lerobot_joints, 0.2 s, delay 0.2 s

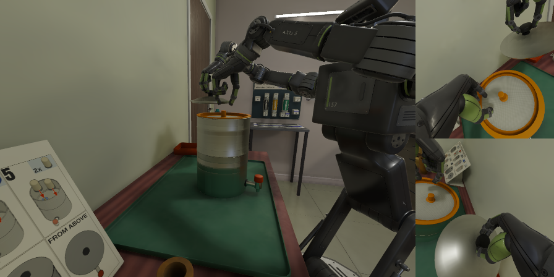R joints 125 70 -102 99 95 -73 16, 496 -352 381, 0 0 -100, 97 24 0, 29, tips 15 24 125, 24 66 125, 6 69 125, -10 43 56, -22 41 51. L joints 94 11 -72 82 74 -73 36, 526 -98 340, -5 -11 -99, -79 61 -3, 14, tips 15 -26 125, 15 -67 126, 7 -43 74, -10 -40 66, -22 -39 59. Torso joints 471. Base. Camera 766 503 359, -28 -93 -23, -96 28 1
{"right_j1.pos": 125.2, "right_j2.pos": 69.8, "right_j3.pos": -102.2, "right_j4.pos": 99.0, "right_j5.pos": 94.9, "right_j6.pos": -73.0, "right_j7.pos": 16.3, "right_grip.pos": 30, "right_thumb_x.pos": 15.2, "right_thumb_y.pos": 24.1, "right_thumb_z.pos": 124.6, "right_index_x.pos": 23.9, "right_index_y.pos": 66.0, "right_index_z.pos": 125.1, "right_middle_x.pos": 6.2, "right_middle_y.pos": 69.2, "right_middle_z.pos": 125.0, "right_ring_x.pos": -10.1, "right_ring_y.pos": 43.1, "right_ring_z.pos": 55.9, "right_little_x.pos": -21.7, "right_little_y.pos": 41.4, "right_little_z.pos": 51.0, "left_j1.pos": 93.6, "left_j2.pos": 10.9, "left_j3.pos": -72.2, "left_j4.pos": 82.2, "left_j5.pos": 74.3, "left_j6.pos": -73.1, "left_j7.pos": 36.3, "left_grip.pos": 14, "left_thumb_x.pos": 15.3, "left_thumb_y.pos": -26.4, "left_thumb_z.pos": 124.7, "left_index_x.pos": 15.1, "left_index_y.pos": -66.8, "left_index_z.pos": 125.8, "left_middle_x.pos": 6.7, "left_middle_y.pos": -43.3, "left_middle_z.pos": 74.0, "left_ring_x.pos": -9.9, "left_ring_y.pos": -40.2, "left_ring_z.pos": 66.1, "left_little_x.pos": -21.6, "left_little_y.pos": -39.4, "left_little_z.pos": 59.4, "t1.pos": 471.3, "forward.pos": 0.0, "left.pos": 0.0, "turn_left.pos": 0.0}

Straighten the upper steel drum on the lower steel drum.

{"right_j1.pos": 124.1, "right_j2.pos": 65.7, "right_j3.pos": -101.5, "right_j4.pos": 101.6, "right_j5.pos": 94.6, "right_j6.pos": -71.8, "right_j7.pos": 20.9, "right_grip.pos": 14, "right_thumb_x.pos": 16.2, "right_thumb_y.pos": 46.1, "right_thumb_z.pos": 117.6, "right_index_x.pos": 22.7, "right_index_y.pos": 57.2, "right_index_z.pos": 122.9, "right_middle_x.pos": 6.2, "right_middle_y.pos": 55.2, "right_middle_z.pos": 119.0, "right_ring_x.pos": -10.1, "right_ring_y.pos": 42.8, "right_ring_z.pos": 55.8, "right_little_x.pos": -21.0, "right_little_y.pos": 40.8, "right_little_z.pos": 51.5, "left_j1.pos": 87.8, "left_j2.pos": 24.6, "left_j3.pos": -67.4, "left_j4.pos": 87.8, "left_j5.pos": 78.6, "left_j6.pos": -68.7, "left_j7.pos": 41.2, "left_grip.pos": 0, "left_thumb_x.pos": 14.8, "left_thumb_y.pos": -35.3, "left_thumb_z.pos": 124.8, "left_index_x.pos": 16.2, "left_index_y.pos": -57.7, "left_index_z.pos": 125.9, "left_middle_x.pos": 6.6, "left_middle_y.pos": -44.2, "left_middle_z.pos": 73.5, "left_ring_x.pos": -10.0, "left_ring_y.pos": -40.0, "left_ring_z.pos": 66.1, "left_little_x.pos": -21.4, "left_little_y.pos": -39.5, "left_little_z.pos": 59.5, "t1.pos": 471.4, "forward.pos": 0.0, "left.pos": 0.0, "turn_left.pos": 0.0}
